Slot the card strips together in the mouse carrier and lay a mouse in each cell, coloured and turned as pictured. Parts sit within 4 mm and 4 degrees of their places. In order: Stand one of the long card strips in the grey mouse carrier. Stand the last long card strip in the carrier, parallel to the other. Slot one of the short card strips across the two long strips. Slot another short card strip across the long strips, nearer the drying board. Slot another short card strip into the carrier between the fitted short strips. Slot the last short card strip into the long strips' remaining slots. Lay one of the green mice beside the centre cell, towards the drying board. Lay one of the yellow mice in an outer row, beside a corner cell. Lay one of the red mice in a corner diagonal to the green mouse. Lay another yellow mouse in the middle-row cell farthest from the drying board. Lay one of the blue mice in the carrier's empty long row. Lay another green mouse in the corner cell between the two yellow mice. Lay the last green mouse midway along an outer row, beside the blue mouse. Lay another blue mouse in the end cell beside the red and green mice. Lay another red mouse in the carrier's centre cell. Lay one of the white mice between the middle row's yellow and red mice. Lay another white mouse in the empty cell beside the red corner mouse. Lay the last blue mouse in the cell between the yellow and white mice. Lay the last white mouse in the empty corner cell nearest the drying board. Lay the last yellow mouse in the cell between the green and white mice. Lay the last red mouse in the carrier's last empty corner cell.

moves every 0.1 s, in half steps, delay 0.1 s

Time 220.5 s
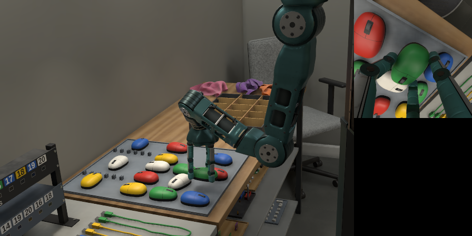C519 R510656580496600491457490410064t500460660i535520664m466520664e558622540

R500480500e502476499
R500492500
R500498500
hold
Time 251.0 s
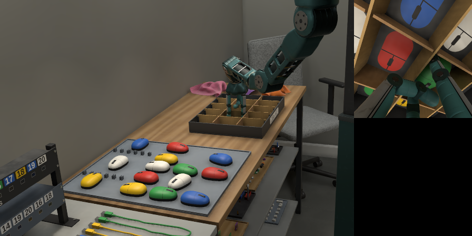C519 R557665740498600497460497408055t500530606i533519664m466520664e578609666

hold
R503494501
R502486499
R500474500
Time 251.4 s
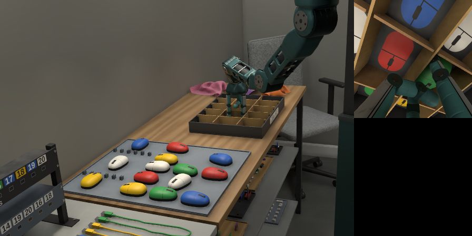C519 R557664740498600498460497408055t500530606i533519664m466520664e578609666

R500464500
R500458500
R498460494
R487474473505500496500
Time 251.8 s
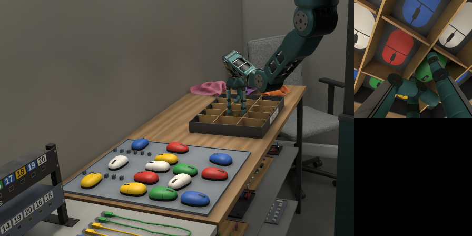C519 R557657740498600498460497408055t500530606i533519664m466520664e578608666

R476492447510498493500
R472500433512496492500
R471500438512496492500
R484502463507496496500
